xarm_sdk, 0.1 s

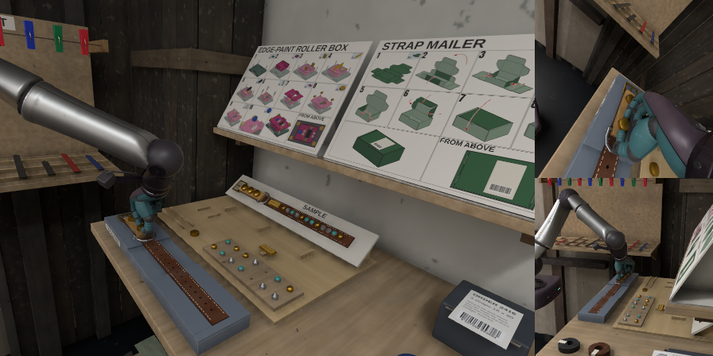R 483 65 35, 1 -1 -100, 12 99 0, 14, tips 18 26 107, 18 66 108, 7 44 66, -9 40 59, -22 40 53. Base. Camera 207 -605 402, 69 66 -30, 71 -70 8
arm.set_servo_cartesian([483.1, 65.1, 34.9, -179.7, 0.4, 173.3])
arm.set_gripper_position(120)
arm.move_thumb(17.9, 26.3, 106.6)
arm.move_index(18.2, 66.1, 108.2)
arm.move_middle(6.6, 43.5, 66.4)
arm.move_ring(-9.5, 39.8, 58.7)
arm.move_little(-21.6, 39.6, 53.4)
base.move(0.0, 0.0, 0.0)

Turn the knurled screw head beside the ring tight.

arm.set_servo_cartesian([481.1, 66.7, 34.7, -180.2, -0.1, 209.5])
arm.set_gripper_position(110)
arm.move_thumb(17.9, 27.9, 106.6)
arm.move_index(17.2, 67.0, 108.2)
arm.move_middle(6.6, 43.5, 71.0)
arm.move_ring(-9.5, 39.8, 61.8)
arm.move_little(-21.6, 39.6, 54.9)
base.move(-0.1, 0.0, 0.0)
